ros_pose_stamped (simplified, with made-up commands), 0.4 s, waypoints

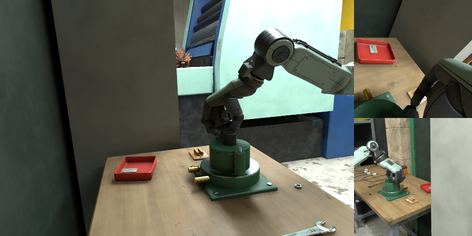R 693 33 915, 9 7 -99, 57 -82 0, 1, tips 22 41 128, 24 68 131, 8 54 76, -13 51 67. Camera 896 643 1110, -14 -97 -21, -99 15 -5
pose: {position: {x: 0.6934, y: 0.0332, z: 0.9149}, orientation: {x: -0.953, y: -0.298, z: -0.053, w: 0.018}}
gripper: {position: 0.0008}
thumb: {thumb_x: 0.0224, thumb_y: 0.0410, thumb_z: 0.1282}
index: {index_x: 0.0244, index_y: 0.0680, index_z: 0.1306}
middle: {middle_x: 0.0083, middle_y: 0.0538, middle_z: 0.0756}
ring: {ring_x: -0.0134, ring_y: 0.0509, ring_z: 0.0674}

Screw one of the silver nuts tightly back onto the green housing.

pose: {position: {x: 0.6935, y: 0.0338, z: 0.9139}, orientation: {x: -0.913, y: -0.405, z: -0.047, w: 0.020}}
gripper: {position: 0.0020}
thumb: {thumb_x: 0.0222, thumb_y: 0.0400, thumb_z: 0.1282}
index: {index_x: 0.0245, index_y: 0.0690, index_z: 0.1306}
middle: {middle_x: 0.0083, middle_y: 0.0533, middle_z: 0.0763}
ring: {ring_x: -0.0133, ring_y: 0.0509, ring_z: 0.0674}
